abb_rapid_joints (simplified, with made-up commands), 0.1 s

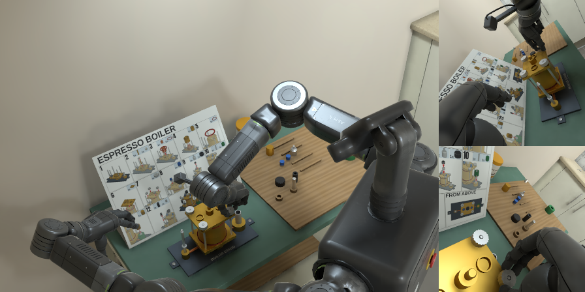R joints 101 8 -112 90 90 -107 166, 443 -85 155, 0 -4 -100, 6 -100 4, 16, tips 14 31 124, 24 61 125, 6 63 125, -10 42 56, -22 42 51. L joints 78 22 -44 31 102 -99 -88, 597 195 208, -4 -28 -96, 10 95 -28, 96, tips 15 12 123, 21 -106 124, 4 -106 125, -13 -107 122, -28 -104 102. Torso joints 291. Base. Camera -147 727 1281, 45 -60 -66, -83 -56 -6
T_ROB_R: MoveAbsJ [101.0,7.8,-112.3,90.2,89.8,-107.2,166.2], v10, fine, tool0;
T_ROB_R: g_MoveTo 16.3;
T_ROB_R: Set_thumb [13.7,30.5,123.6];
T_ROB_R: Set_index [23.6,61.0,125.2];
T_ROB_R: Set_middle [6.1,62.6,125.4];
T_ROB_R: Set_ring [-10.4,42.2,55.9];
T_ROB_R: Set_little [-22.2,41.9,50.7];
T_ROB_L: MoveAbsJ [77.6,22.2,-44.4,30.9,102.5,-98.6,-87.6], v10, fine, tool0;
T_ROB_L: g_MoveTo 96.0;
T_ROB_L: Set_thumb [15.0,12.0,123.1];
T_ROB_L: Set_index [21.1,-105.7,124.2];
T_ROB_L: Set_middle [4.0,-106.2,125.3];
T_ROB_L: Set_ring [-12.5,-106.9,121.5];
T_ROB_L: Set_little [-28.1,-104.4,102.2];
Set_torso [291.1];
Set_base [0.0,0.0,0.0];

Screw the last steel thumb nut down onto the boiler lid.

T_ROB_R: MoveAbsJ [101.0,7.8,-112.3,90.0,89.9,-107.1,165.9], v10, fine, tool0;
T_ROB_R: g_MoveTo 1.4;
T_ROB_R: Set_thumb [14.7,36.6,122.6];
T_ROB_R: Set_index [23.6,58.0,124.2];
T_ROB_R: Set_middle [6.0,58.7,124.4];
T_ROB_R: Set_ring [-10.6,42.4,55.7];
T_ROB_R: Set_little [-21.8,41.8,50.5];
Set_base [0.0,0.1,0.0];
